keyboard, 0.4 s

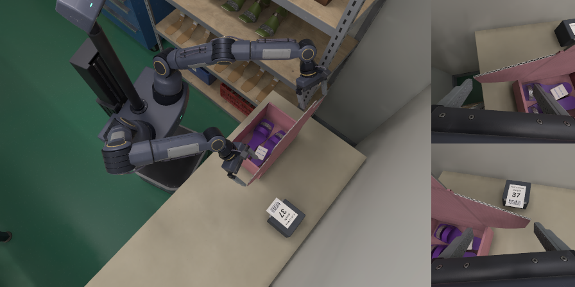R 95 1066 302, 58 77 -28, -43 -1 -90, 110. L 383 1067 615, 30 83 -47, -84 0 -54, 110. Base. Camera 1329, -3 93 36, 100 3 0

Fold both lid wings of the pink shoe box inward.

R> d18 w2 L> d1 s17
